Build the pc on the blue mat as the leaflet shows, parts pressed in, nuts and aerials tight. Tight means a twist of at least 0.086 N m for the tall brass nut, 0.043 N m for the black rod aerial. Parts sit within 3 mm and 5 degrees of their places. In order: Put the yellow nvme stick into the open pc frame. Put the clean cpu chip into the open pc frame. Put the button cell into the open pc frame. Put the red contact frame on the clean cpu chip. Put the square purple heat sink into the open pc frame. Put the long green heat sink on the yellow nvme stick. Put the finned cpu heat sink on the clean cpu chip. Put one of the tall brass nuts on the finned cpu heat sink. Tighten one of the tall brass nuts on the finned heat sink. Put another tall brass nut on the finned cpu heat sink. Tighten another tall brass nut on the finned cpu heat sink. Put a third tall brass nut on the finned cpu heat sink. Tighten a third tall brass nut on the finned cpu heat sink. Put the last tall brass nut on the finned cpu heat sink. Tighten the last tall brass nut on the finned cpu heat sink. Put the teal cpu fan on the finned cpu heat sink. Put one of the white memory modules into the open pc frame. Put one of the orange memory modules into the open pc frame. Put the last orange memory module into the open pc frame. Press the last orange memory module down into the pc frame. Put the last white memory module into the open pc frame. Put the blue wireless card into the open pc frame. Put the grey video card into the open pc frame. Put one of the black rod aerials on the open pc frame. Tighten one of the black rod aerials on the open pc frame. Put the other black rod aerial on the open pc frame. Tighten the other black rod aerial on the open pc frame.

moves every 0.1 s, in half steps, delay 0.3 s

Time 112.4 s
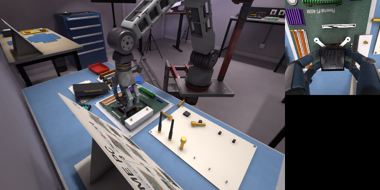C536 R481595370499600499568500426058t518463646i518537646m482537646r482464646e549492421

R500494500t500500501i500501500m500501500
Rr500501500
hold
R510502499500508500500t500503500i500497500m500497500r500503500
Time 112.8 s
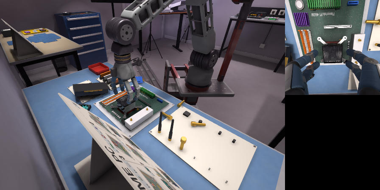C536 R481588370499600499568500426074t518455646i518545646m482545646r482455646e551491423

R533500491502532501500t500506500i500494500m500493500r500506500
R560500484503558502500t500509500i500491500m500490500r500509500
R582500478504580505500t500510500i500489500m500489500r500511500
R593500475503592506500t500511500i500488500m500489500r500512500
